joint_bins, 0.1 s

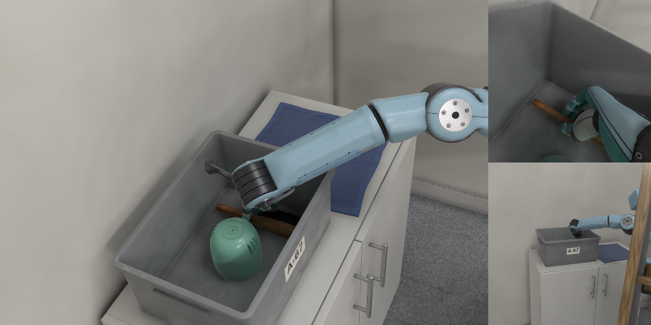R joints -66 74 36 39 114 -83 -38, 520 702 32, 6 31 -95, 74 -65 -17, 11, tips 16 30 125, 23 56 125, 6 56 123, -10 43 56, -22 42 51. Torso joints 570. Camera -362 855 1099, 69 -12 -71, -29 -95 -11

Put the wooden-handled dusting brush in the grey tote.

128 128 128 128 128 128 128 31 128 128 128 128 129 128 128 129 128 128 128 128 128 128 128 128
